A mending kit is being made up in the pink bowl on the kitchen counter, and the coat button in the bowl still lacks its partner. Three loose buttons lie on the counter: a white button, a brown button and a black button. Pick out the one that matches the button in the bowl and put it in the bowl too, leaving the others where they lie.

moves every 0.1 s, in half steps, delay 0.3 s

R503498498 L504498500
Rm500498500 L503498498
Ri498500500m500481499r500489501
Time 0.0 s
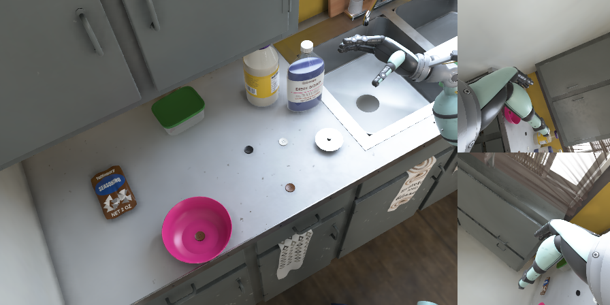C558 R556692421415484450453478586096t515488623i521606624m504606625r487607622e643767381 L487691263505485599598484492096t515512623i521394624m504394625r487393622e550755172

Ri496500500m500456485r500458494
Ri495500500m502446462r502437467
Rm502461457r503451448
Ri498500500m502484471r502480459
Rr501497481
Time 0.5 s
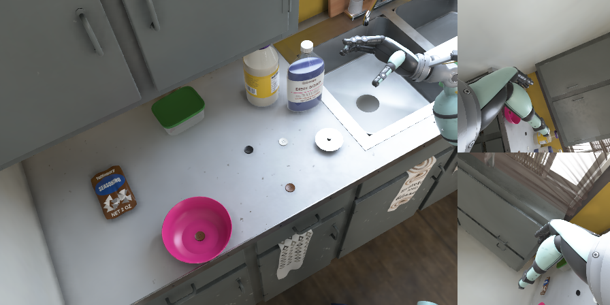C558 R556691421415484450453478586085t515488623i518605624m504570616r487574619e643767381 L487691263505485599598484492096t515512623i521394624m504394625r487393622e550755172

Rm500499494r500499493
Ri500499500m500500495r500501495
R501504497502500499500t500503501i500496501
R497510495504500495500t500507501i500494501
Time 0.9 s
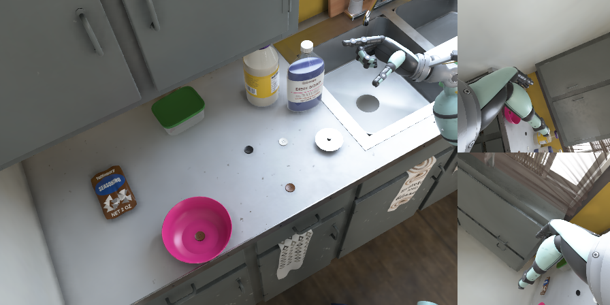C558 R556691421415484450453478586072t515488623i515605624m506543579r490539571e643767381 L487691263505485599598484492096t515512623i521394624m504394625r487393622e550755172

R491518489505500490500t500510501i500492501
R484526482507498484500t500510500i500490500
R478534476510498478500t500509499i500490497
R472544473512498474500t500509494i500490491
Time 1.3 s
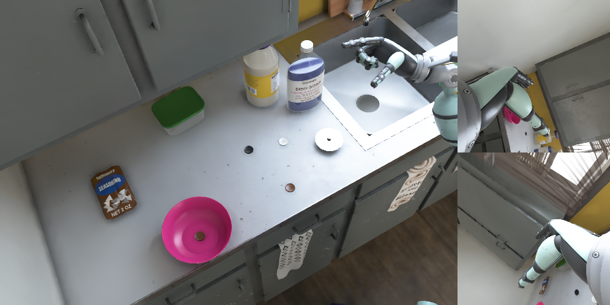C558 R555693421415487449453478585063t515493624i515600625m506544574r490541566e644767381 L487691263505485599598484492096t515512623i521394624m504394625r487393622e550755172

R467550469515498470500t500511488i500491487
R466552467514498468500t500511484i500491486
R468554466515498467500t500509488i500495492
R468556466515498467500t500504494i500496496
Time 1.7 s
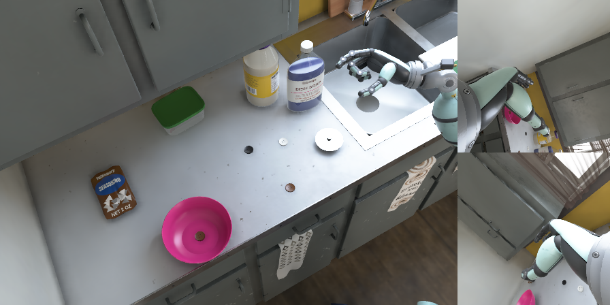C558 R549703415415506448448480583042t515507621i516584619m506544574r490541566e649764383 L487691263505485599598484492096t515512623i521394624m504394625r487393622e550755172

R466554467515498467500t501503498i501497499
R466556467515498467500t500503499i500496499r500500499
R466556467516498469500t500509498i501492498m500500497r500500497
R466556467516498469500t500502500i500498500m501500500r500499500
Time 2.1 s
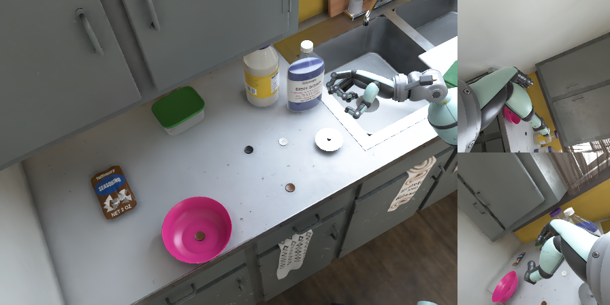C558 R541716408421533449442484580028t516517607i516577608m506544574r490541566e652758387 L487691263505485599598484492096t515512623i521394624m504394625r487393622e550755172

R469556467514498468500t501498501i500502501m500500501r500500501e464464545
R469556467514498468500t500496501e457462545
R469558467515498467500t500498500e453456547
R470560469516498469500e445456545
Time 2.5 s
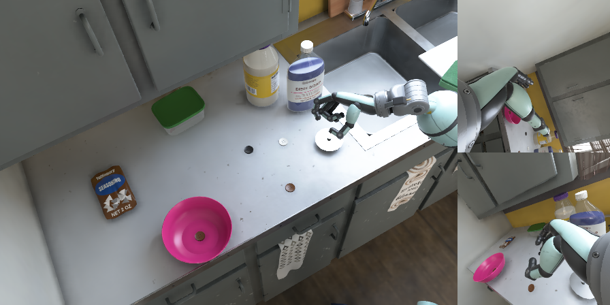C558 R533730400432557453437489577020t516522606i517571607m507543573r490540565e650752394 L487691263505485599598484492096t515512623i521394624m504394625r487393622e550755172

R474562472516500469500e439464539
R475564473515500470500e429476529
R476568475510500478500
R478574476507500489500
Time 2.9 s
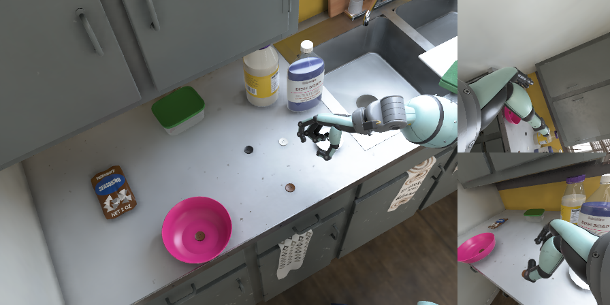C558 R526744394449576460434496575025t516519606i517574608m506544574r490541566e642744402 L487691263505485599598484493096t515512623i521394624m504394625r487393622e550755172

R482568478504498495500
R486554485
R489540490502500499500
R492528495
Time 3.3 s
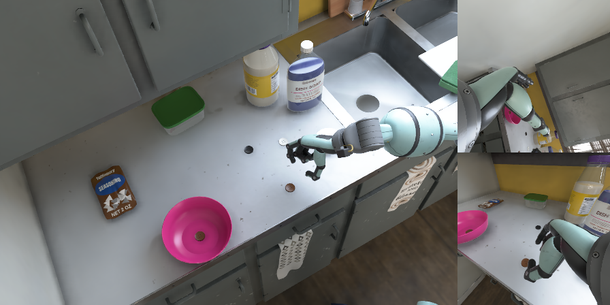C558 R520760388461585465434500575025t516519606i517574608m506544574r490541566e635746402 L487691263505485599598484493096t515512623i521394624m504394625r487393622e550755172

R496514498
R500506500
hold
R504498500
